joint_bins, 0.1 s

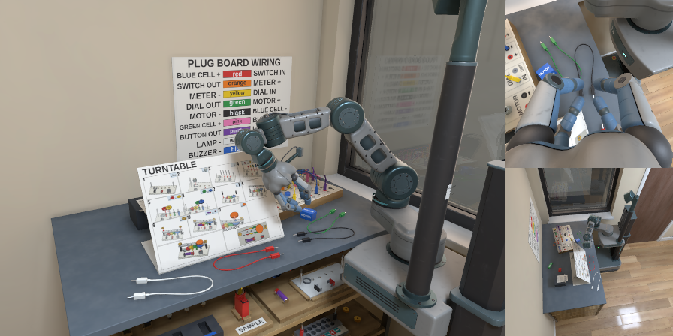R joints 22 -85 34 78 -17 108 -33, 346 197 139, -20 -60 -77, -48 75 -46, 31, tips 0 -25 158, 25 0 157, 0 25 157, -25 0 158. Torso joints 556. Base. Camera -468 866 610, 81 -49 -33, -51 -86 2

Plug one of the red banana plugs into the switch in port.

108 138 139 121 138 130 120 49 128 128 128 128 128 128 128 128 128 128 128 128 128 128 128 128
